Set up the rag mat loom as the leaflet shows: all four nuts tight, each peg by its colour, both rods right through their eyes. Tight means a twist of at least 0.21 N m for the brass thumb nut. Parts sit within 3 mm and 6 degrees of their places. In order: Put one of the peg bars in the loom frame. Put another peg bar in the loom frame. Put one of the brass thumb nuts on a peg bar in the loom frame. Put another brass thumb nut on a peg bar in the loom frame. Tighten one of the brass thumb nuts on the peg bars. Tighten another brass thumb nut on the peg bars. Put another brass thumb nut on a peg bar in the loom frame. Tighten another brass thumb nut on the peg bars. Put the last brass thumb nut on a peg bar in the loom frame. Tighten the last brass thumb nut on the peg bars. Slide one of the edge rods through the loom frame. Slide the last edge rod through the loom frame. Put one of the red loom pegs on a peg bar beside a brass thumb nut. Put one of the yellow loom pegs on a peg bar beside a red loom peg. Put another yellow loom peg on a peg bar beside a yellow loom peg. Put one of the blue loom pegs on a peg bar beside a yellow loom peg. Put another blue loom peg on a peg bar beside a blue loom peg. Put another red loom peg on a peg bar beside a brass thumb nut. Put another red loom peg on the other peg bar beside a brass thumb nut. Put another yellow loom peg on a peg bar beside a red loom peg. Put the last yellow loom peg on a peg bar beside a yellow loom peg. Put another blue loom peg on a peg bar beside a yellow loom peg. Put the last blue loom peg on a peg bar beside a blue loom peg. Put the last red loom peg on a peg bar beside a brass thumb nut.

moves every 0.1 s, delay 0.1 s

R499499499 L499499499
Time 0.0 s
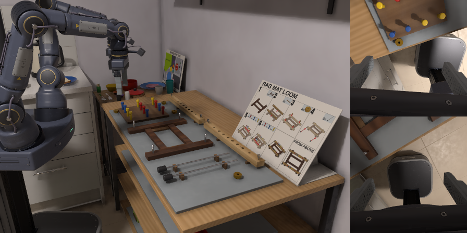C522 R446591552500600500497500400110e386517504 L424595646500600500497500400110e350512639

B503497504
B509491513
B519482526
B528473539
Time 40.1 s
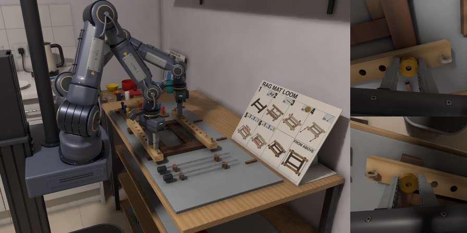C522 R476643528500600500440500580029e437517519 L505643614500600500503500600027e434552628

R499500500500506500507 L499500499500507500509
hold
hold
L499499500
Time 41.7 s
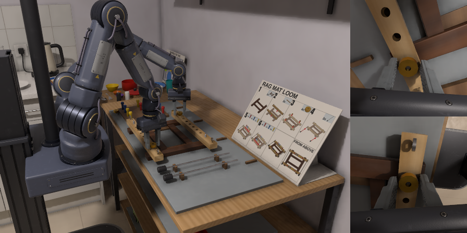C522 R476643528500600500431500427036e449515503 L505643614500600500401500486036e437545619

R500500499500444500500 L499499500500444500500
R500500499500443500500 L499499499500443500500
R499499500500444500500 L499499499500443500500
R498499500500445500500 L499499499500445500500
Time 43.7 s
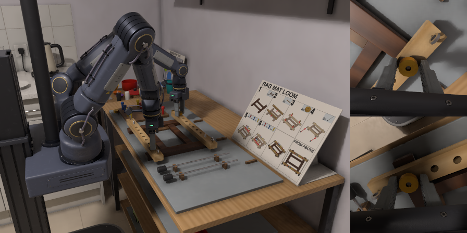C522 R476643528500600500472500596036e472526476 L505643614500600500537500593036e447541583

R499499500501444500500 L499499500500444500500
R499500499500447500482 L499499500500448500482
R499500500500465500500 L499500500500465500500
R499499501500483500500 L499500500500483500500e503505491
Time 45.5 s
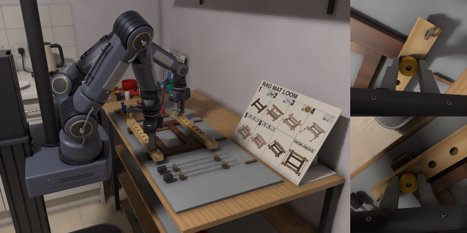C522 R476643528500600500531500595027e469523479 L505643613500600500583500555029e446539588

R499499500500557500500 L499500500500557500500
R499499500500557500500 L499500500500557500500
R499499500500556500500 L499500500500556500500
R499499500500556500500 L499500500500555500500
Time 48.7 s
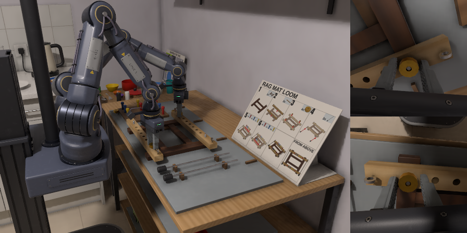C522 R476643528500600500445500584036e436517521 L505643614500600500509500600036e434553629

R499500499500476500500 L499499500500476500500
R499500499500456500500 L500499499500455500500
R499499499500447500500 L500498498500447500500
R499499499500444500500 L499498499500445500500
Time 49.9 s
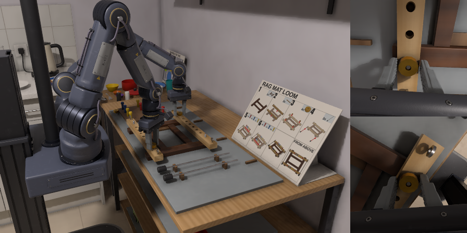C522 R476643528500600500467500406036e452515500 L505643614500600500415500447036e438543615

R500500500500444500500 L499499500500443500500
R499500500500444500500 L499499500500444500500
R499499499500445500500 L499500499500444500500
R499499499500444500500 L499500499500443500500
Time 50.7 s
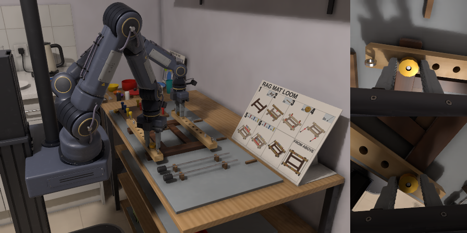C522 R476643528500600500597500476036e462518488 L505643614500600500561500421036e442539601

R499500500500443500500 L499499499500443500500
R499500499500443500500 L499500499500443500500
R499500500500444500500 L499500500500444500500
R499499500500445500500 L499499500500445500500
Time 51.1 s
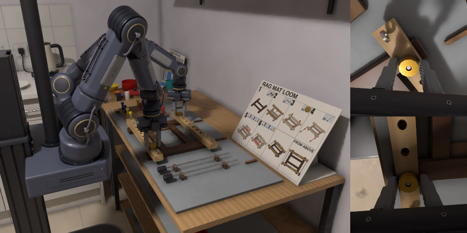C522 R476643528500600500582500558036e466521483 L505643614500600500600500494036e444539593

R499499500500445500500 L499499500500445500500
R499500500501443500500 L499499500500443500500
R499500500501444500500 L499499500500445500500
R499499499500443500500 L499499500500444500500
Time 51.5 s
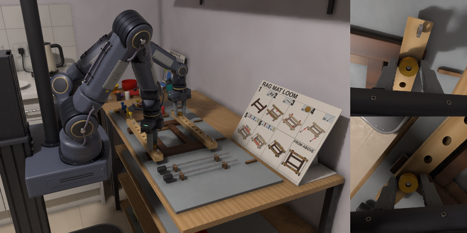C522 R476643528500600500513500599036e470524478 L505643614500600500572500570036e446540586

R499499499500444499500 L499499500500444500500
R499500500500445500500 L499500500500444500500
R499500500500444500500 L499500500500444500500
R500499500500447500482 L499499500500447500482
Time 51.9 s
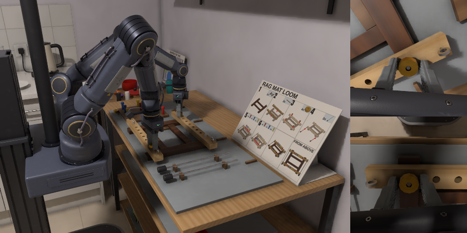C522 R476643528500600500434500575036e474528474 L505643614500600500496500600036e449543578

R499499500500465500500 L499499500500465500500
R499500500500483500500 L499499500500482500500
R499500500500494500500
hold
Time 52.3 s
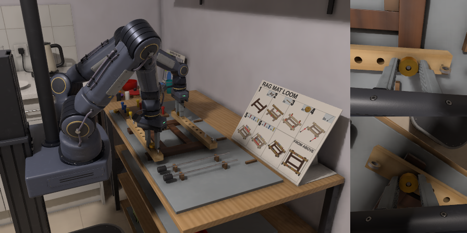C522 R476643528500600500413500549029e475529472 L505643614500600500462500592028e450544575

L499500500
hold
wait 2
R499500500500522500500 L499500500501522500500
R499500500500544500500 L499500500501544500500
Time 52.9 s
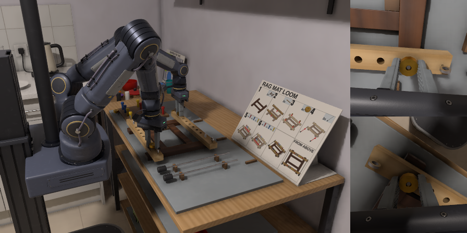C522 R476643528500600500419500559029e475529473 L505643614500600500474500596027e449543576

R499500500500553500500 L499500500500552500500
R499500500500553500500 L499500500500553500500
R499500500500554500500 L499500500500554500500
R499500500500553500500 L499500500500553500500
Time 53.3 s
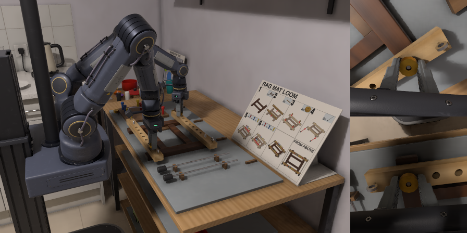C522 R476643528500600500485500599029e471525477 L505643614500600500550500586027e447541583

R499500500500552500500 L499500500500552500500
R499500500500554500500 L499500500500554500500
R499500500500553500500 L499500500500553500500
R499500500500553500500 L499500500500552500500
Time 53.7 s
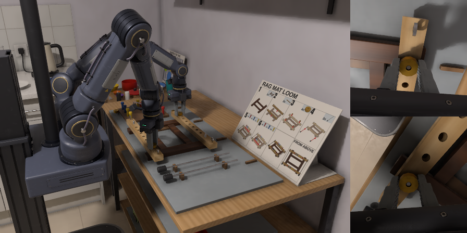C522 R476643528500600500560500580029e467522481 L505643613500600500597500525027e445539591

R499500500500552500500 L499500500500552500500
R499500500500553500500 L499500500500553500500
R499500500500553500500 L499500500500553500500
R499500500500554500500 L499500500500554500500
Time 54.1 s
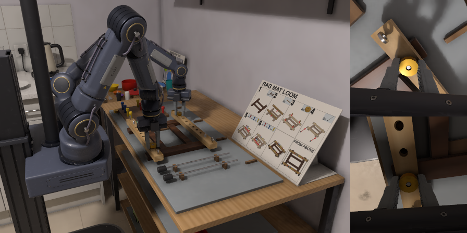C522 R476643528500600500599500514029e463520486 L505643614500600500586500450027e442539598

R499500500500554500500 L499500500500554500500
R499500500500552500500 L499500500500552500500
R499500500500553500500 L499500500500552500500
R499500500500554500500 L499500500500554500500
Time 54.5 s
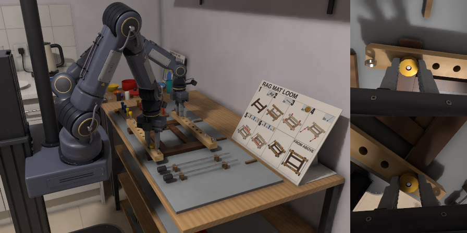C522 R476643528500600500579500439029e459517491 L505643614500600500524500403027e440540605

R499500500500552500500 L499500500500553500500
R499500500500552501500 L499500500500553500500
R499500500500553500500 L499500499500552500500
R499500500500553500500 L499500499500553500500
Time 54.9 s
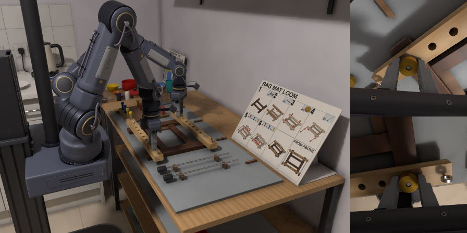C522 R476643528500600500513500401029e455516496 L505643614500600500449500414027e439542612

R499500500500554500500 L499500499500554500500
R499500500500554500500 L499500499500554500500
R499500500500552500500 L499500499500553500500
R499500500500552500500 L499500499500552500500
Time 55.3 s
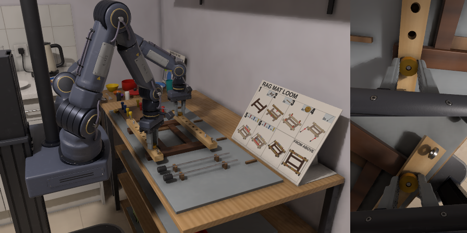C522 R476643528500600500438500422029e450515503 L505643614500600500403500478027e437544618

R499500500500552500500 L499500499500552500500
R499500500500554500500 L499500499500554500500
R499500500500554500500 L499500499500554500500
R499500499500549500500 L499500499500550500500
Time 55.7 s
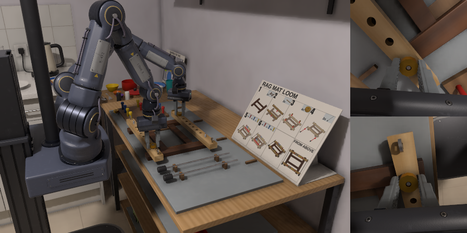C522 R476643528500600500401500488029e444515510 L505643614500600500414500551027e436548623

R499500499500532500500 L499500499500533500500
hold
L499500499500504500500
hold
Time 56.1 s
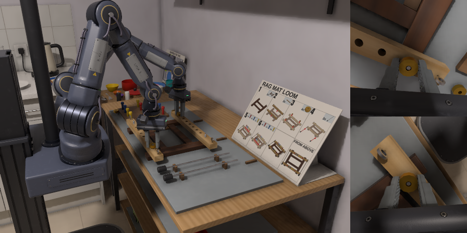C522 R476643528500600500401500516027e442515513 L505643614500600500432500573029e436549624

hold
R499500499500523500500e497502507
R499500499500543500500
R499500499500534500500
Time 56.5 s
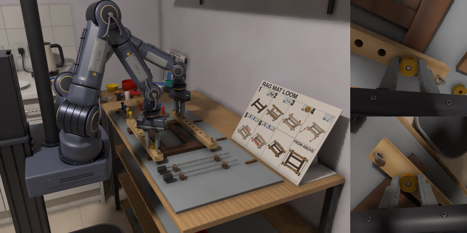C522 R476643528500600500410500544029e440516516 L505643614500600500432500574029e436549624

hold
hold
hold
R499500500500502500515 L499500499500501499514
R499500500500501500511 L499500499500501499512
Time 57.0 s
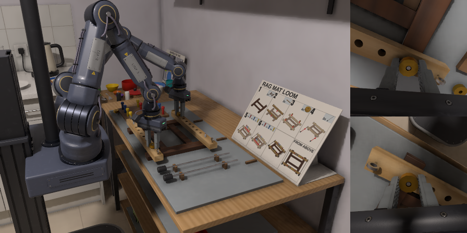C522 R476643528500600500416500554029e439516517 L505643614500600500432500574029e436549624

R499500499500501500500
hold
hold
L500499500
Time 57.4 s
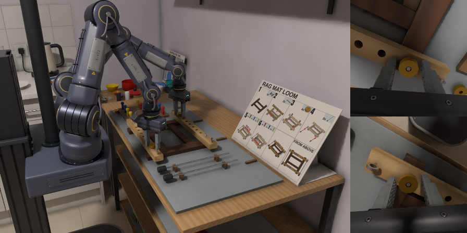C522 R476643528500600500416500555040e439516517 L504644614500600500433500574041e435549624

R499494500 L500493500500500500500
R499484500 L499482500
R504475494500498500500 L498475503500490500500
R513471483500496500500 L497477509500473500500
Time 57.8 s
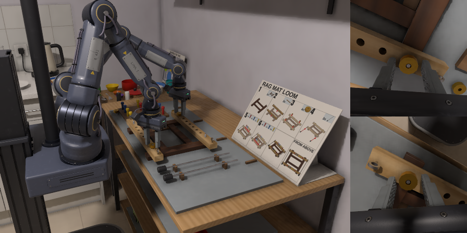C522 R476639528500600500416500554040e435514513 L504639614500600500432500573041e434546624

R524474472500494500500 L497483516500459500500
R531482463500493500500 L496491522500453500500
R535488457499493500500 L494497525500452500500
R536490456499492500500 L494500526500452500500
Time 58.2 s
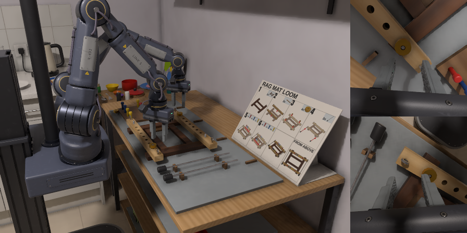C522 R487629515500600501412499547040e439511501 L503633622500600500402500522041e431542623

R536489456500492500500 L494500526500451500500
R536489456500492499500 L494500526500452500500
R536489456499492499500 L493500526500452500500
R536490457499492500500 L493500525500453500500
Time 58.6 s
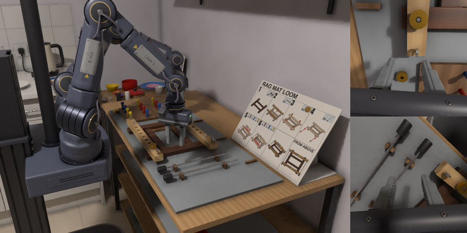C522 R503625496500600500407500536040e447512492 L501634633500600500412500452041e430541623

R534490460500493500500 L494501526500452500500
R530491464500494499500 L494501526500452500500
R524493471500495499500 L494500524500455500500
R517495479500496500500 L494500522500459500500
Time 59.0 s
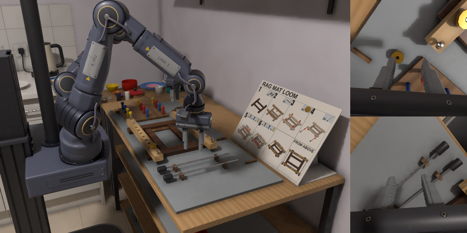C522 R517621479500600500403500526040e456515487 L499634644500600500466500406041e431542623

R509497488 L496500516500471500500
R503498495 L498500507500487500500
L498499501
hold
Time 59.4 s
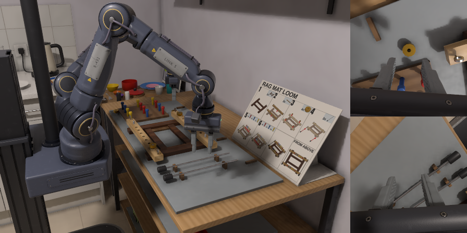C522 R521620475500600500403499524040e458516487 L498634650500600500500500400041e431542623

L499499500500500500500
L499504499
L499513499
L499522499
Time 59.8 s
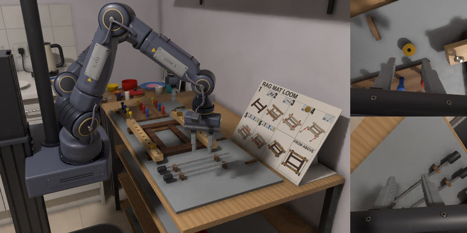C522 R521620475500600500403500524040e458516487 L498636649500600500500500400041e432543623

L499529499
L498531500
L498528500
L499522499
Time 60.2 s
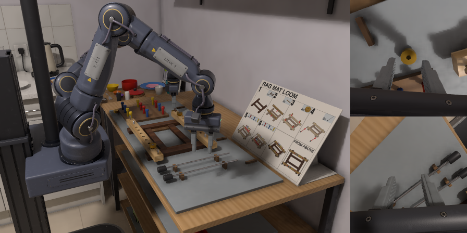C522 R521620475500600500403500524040e458516487 L497648650500600500500500400041e435549625

L499517499
L499510500
L499504500
hold
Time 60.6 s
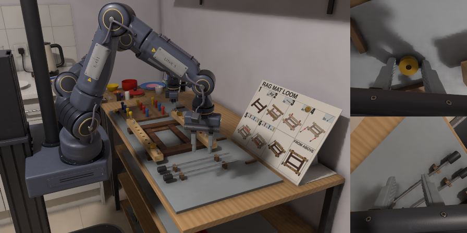C522 R521620475500600500403500524040e458516487 L497655649500600500500500400041e437552626

L499499500500500500478
hold
hold
hold
hold
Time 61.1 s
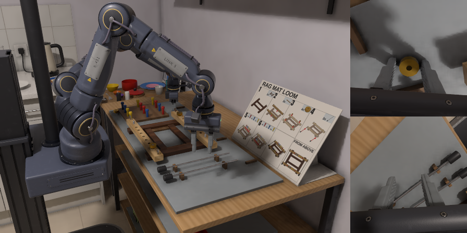C522 R521620475500600500403500524040e458516487 L497655649500600500500500400029e437552626

hold
hold
hold
L500488499
L500475499
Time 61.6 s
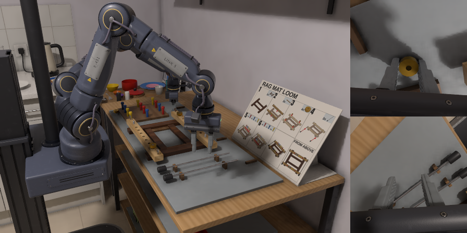C522 R521620475500600500403500524040e458516487 L497653649500600500500500400028e436551625

L500460498
L501454494
L508462477
L514475459
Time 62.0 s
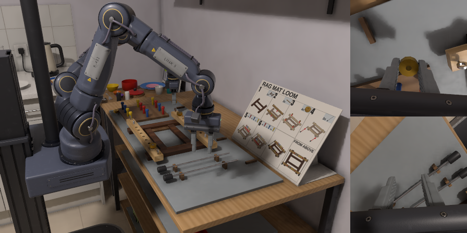C522 R521620475500600500403500524040e458516487 L499636645500600500500500400028e433543621

L518488448
L520493445
L520496444
L520497443
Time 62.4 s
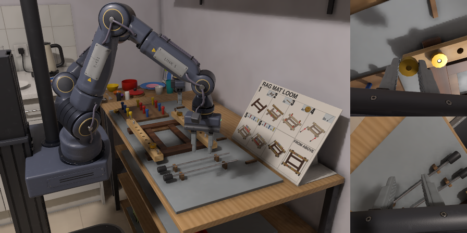C522 R521620475500600500403500524040e458516487 L508633622500600500500500400028e438540610

L519497445
L520497445
L520497444
L520497443
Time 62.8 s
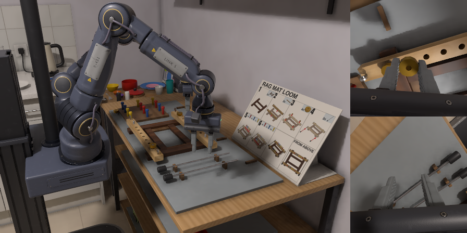C522 R521620475500600500403500524040e458516487 L516632598500600500500500400028e444541599

L520496444
L520496443
L519497445
L519497446
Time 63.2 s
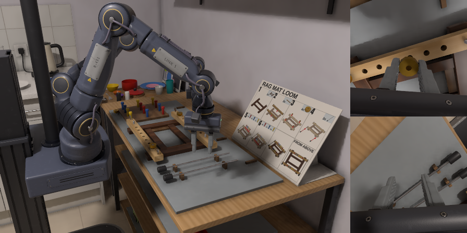C522 R521620475500600500403500524040e458516487 L525631573500600500500500400028e451547584

L518497450
L516497456
L511498468
L506498478
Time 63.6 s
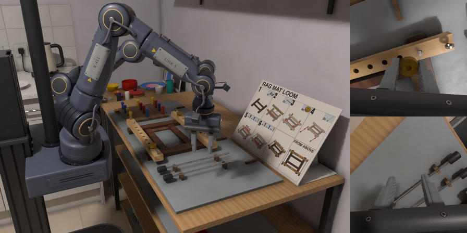C522 R521620475500600500403500524040e458516487 L532630554500600500500500400028e457557572

L502499489
hold
L499499501
hold
hold
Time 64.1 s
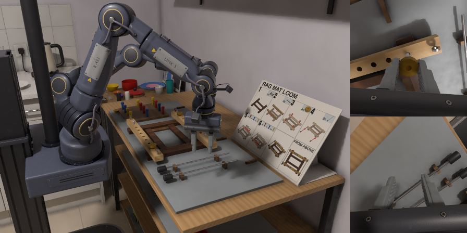C522 R521620475500600500403500524040e458516487 L533630551500600500500500400028e457559570

L496507501
L494514501
L494518501
L495517501
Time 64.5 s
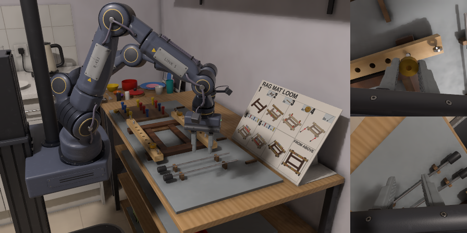C522 R521620475500600500403500524040e458516487 L532634551500600500500500400028e457559571

L496514501
L498509501
L499506500
L499506500
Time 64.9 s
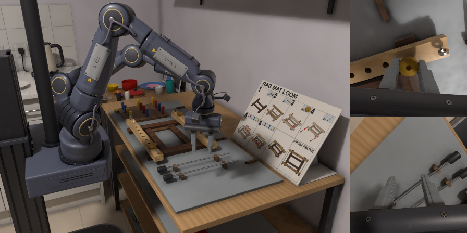C522 R521620475500600500403500524040e458516487 L531640552500600500500500400028e458560571

hold
hold
hold
R500500509500481500500 L498501501
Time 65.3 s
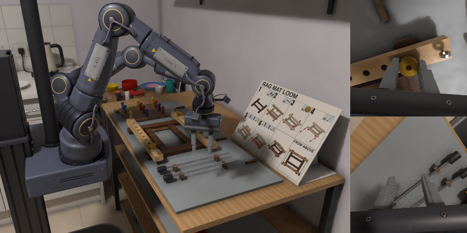C522 R521620475500600500403500524040e458516487 L531641552500600500500500400028e458560571

R501501517500462500500 L498503501
R502502521500454499500 L499503501
R501502521500454499500 L499501500500500500514
R501502522500453500500 L499500500500500500512
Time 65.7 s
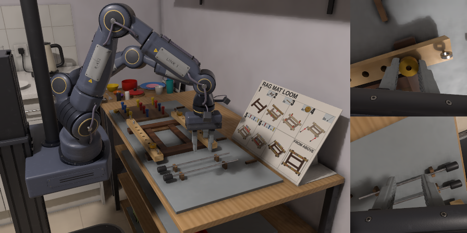C522 R522621482500600500404500471040e458516485 L531643552500600500500500400028e458561571

R502502522500453500500 L499498500
R502502522500453500500 L498487501500498500500
R501502521500454500500 L494477504500494500500
R501502521500454500500 L480477516500483500500
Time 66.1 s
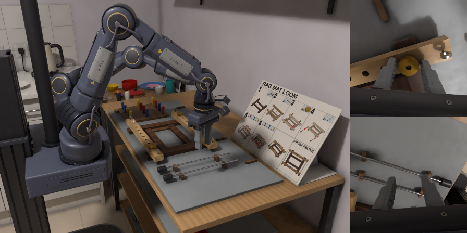C522 R523623491500600500446500416040e460518483 L531639552500600500502500400041e457558571

R501502521500456500500 L466486529500471500500
R501502522500454500500 L457492539500462500500
R501502522501453499500 L452497542500458500500e470459523
R502502521501454499500 L451499543500458500500
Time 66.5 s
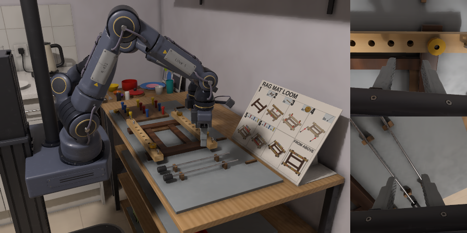C522 R524624500499600500512500401040e463519483 L517634565500600500546500411040e445539580

R502502521500454500500 L450499544500458501500
R501502521500453500500 L450499543500458501500
R501502521500454500500 L451499542500459501500
R502502521500454500500 L450499542500458500500
